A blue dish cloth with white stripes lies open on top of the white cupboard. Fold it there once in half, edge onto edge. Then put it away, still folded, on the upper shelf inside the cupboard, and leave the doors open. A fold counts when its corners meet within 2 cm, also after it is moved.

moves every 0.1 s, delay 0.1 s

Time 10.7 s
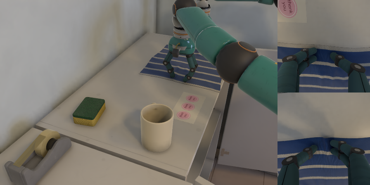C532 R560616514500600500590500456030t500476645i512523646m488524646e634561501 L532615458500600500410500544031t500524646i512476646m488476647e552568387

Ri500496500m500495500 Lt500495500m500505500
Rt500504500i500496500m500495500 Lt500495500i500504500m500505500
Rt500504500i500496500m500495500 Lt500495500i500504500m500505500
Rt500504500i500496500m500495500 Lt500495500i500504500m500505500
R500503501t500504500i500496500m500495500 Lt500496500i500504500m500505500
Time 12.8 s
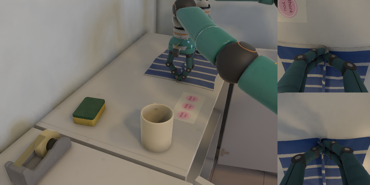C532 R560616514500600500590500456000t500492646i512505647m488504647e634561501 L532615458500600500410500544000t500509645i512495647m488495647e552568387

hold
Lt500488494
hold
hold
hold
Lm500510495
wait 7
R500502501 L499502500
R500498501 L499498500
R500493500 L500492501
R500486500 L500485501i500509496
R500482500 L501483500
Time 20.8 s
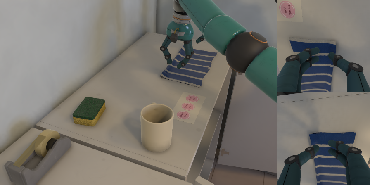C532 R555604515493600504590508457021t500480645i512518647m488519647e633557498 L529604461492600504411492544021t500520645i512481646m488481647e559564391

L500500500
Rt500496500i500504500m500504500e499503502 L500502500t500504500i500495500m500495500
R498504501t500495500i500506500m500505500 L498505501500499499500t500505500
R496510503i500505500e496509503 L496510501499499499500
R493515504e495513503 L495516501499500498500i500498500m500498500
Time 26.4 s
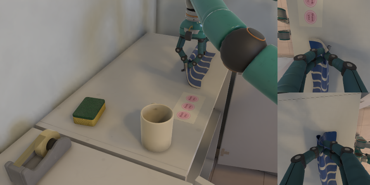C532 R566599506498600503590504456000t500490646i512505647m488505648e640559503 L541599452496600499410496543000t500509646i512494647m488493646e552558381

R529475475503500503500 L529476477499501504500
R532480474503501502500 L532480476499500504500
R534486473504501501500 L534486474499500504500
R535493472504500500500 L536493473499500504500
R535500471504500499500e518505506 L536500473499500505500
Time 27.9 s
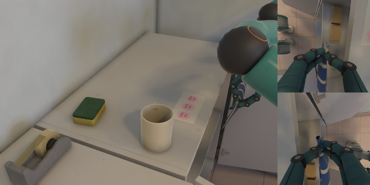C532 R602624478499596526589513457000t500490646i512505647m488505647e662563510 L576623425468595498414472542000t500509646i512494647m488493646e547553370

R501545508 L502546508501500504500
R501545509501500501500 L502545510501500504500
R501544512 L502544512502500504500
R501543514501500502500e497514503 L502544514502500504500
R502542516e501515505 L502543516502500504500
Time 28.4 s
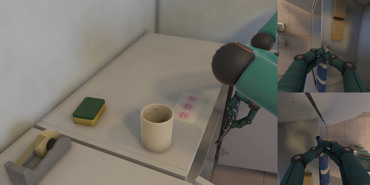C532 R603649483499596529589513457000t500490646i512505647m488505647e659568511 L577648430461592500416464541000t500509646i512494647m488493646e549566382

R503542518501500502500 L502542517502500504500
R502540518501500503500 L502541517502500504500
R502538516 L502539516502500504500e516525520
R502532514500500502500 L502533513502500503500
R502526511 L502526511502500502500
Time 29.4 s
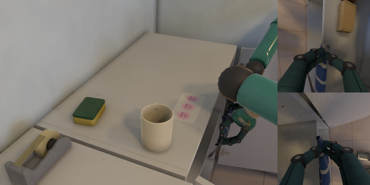C532 R605679496494595530588519457000t500490646i512505647m488505647e655576513 L579679443452588504420455539000t500509646i512494647m488494646e559588397

R500499500 L500499499
hold
hold
L500500500
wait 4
R497503502500500501500 L497503502500500501500
R493506504499499503500 L493507503500500502500
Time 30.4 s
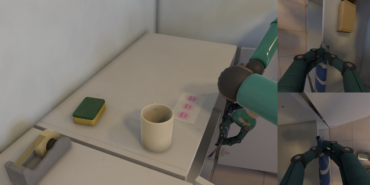C532 R605679496494595530588519457000t500490646i512505647m488505647e656576513 L579678442452588504420455539000t500509646i512494647m488494646e559588397

R489511506499499505500 L489512506501500503500
R486514508499499506500 L485515508502500504500
R482517510498499508500 L481518510502500505500
R479518511498498509500 L479520511503500505500
R478519512499498509500e485504498 L478521511503500505500
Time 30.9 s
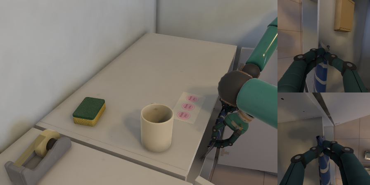C532 R598685499484595528587527458000t500490646i512505647m488505647e653578513 L571685446447584506423449538000t500509646i512495647m488494646e561593398

R478518512499499509500e484503496 L477520511502500506500
R477516512499498509500 L476518512502500506500
R478515512500498509500 L475516513502500505500
R477513512500499508500 L475515513502500505500
R476511513500499507500 L474513513502499505500e508513503
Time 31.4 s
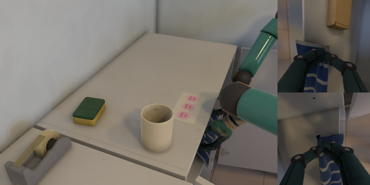C532 R585695506468591526583540461000t500490646i512505647m488505647e646582512 L558696453438578509428440535000t500509646i512495647m488494646e563603399

R475510513501499507500 L473511513502499505500
R476508513501499507500 L473509513501499505500
R478507511501499506500 L475508512501499504500
R480506510501499505500 L478506511501500504500
R485504507501500504500 L484505508501500503500
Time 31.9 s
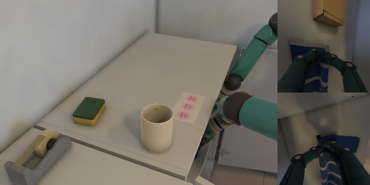C532 R571700513456586526578551462000t500490646i512505647m488505647e640589510 L543701460431572509433433532000t500509646i512495647m488494646e567611400

R491503505501500503500 L490503505501500502500
R496501503 L495502502
L498500501
hold
R500500500 L500500500
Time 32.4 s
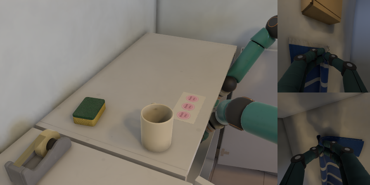C532 R567701515453584527576554463000t500490646i512505647m488505647e638592510 L538703463429570510436430531000t500509646i512495647m488494646e569615400

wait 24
R500499500t500512494i500494496m500491495 Lt500490495i500508497m500505498
Rt500502497i500503499m500502498 L500499500t500499497i500498498m500497499
R501499500t500492499i500512500m500512499 Lt500509499i500488500m500489501
R501498499t500489500i500514501m500515500 L501498499t500512500i500486500m500487501
Rt500489501i500512501m500513501 L501498499t500511501i500487501m500489501
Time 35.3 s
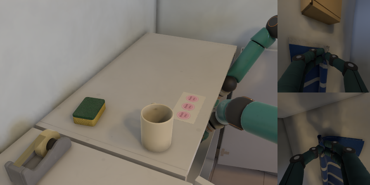C532 R567701515453584527575554463002t500489645i512509646m488508646e638591510 L538703463429570510436430531002t500511645i512492646m488491645e569615400

R501498499i500506500 L501497500i500494500
R503494499t500498500m500502500 L503494499500499501500t500501500
R506490497501500501500 L506489497500499502500
R513486493502501500500 L513483494500499502500
R520483490501502499500e513485504 L521480490499499502500
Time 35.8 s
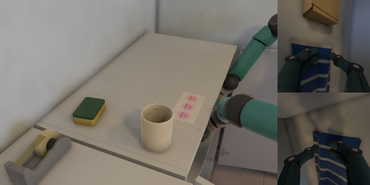C532 R568698514452583527575555464024t500479646i512520647m488520647e641590511 L540700462428569509436429531024t500521646i512480646m488480646e568612400

R527485486501502497500e512483503 L531484485
R533490483501502496500 L537488482
R535492482501502495500 L538490482499499499500
R536492482502502495500e512490502 L538490482e506488505
R533492484502502496500e510490501 L536491483499500499500e508489506
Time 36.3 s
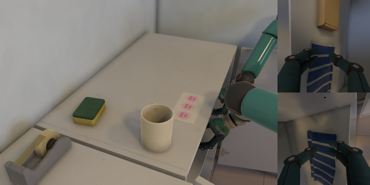C532 R584691506458585531577552462024t500479646i512520647m488520647e649583513 L557691454427568508437429531024t500521646i512480646m488480646e568603402

R528493486501501497500 L532492485
R521495489500501497500 L524495489
R514497493500501498500 L514496493500499499500
R507499497 L507498497
R502500499500500499500 L502500499
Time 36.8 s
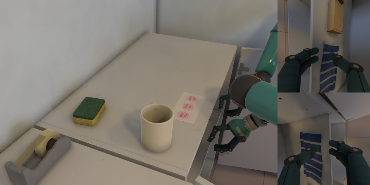C532 R598688500464587534579548462024t500479646i512520647m488520647e655580514 L572687446428569508436430531024t500521646i512480646m488480646e571599404

R500500500
hold
hold
L500500500
hold
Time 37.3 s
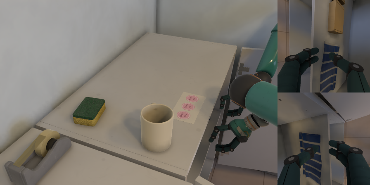C532 R598688499464587534579547462024t500479646i512520647m488520647e655580514 L572687446428569508436430531024t500521646i512480646m488480646e571599404

hold
hold
hold
hold
hold
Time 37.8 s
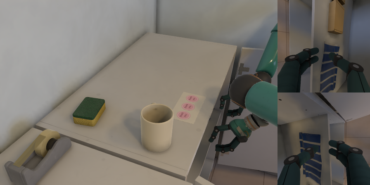C532 R598688499464587534579547462024t500479646i512520647m488520647e655580514 L572687446428569508435430531024t500521646i512480646m488480646e571599404

done
